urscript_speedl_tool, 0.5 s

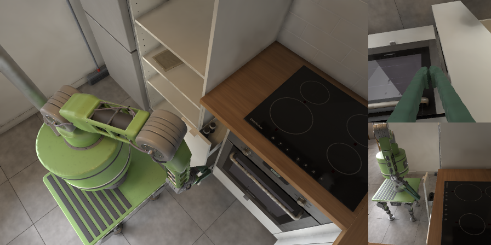R 125 1216 373, 43 82 38, -67 0 74, 0. Camera 1947, 1 88 48, 100 -1 0

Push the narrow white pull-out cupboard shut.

speedl(in_tool([-0.013, 0.238, -0.026, 0.01, -0.01, 0.00]), a=5)
rq_move(255)
